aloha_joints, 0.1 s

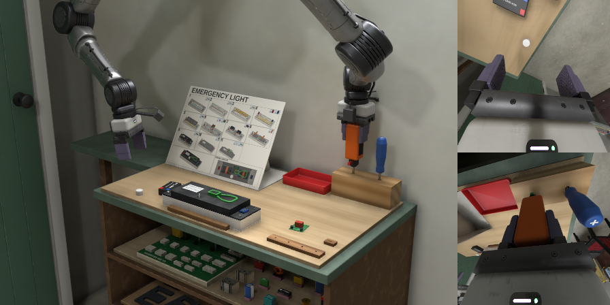R joints 32 32 -66 78 44 -70 34, 460 -222 197, 2 -1 -100, 16 -99 1, 42. L joints -16 50 -82 111 -17 -54 36, -28 212 161, 7 -12 -99, -85 -53 0, 94. Torso joints 739. Base. Camera -922 -1266 737, 62 72 -33, 76 -65 -1
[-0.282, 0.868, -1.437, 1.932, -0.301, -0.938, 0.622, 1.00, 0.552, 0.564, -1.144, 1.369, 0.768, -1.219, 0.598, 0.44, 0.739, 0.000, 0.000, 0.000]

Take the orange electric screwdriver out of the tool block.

[-0.282, 0.867, -1.438, 1.931, -0.301, -0.938, 0.622, 1.00, 0.554, 0.571, -1.142, 1.387, 0.771, -1.231, 0.603, 0.34, 0.739, 0.000, 0.000, 0.000]
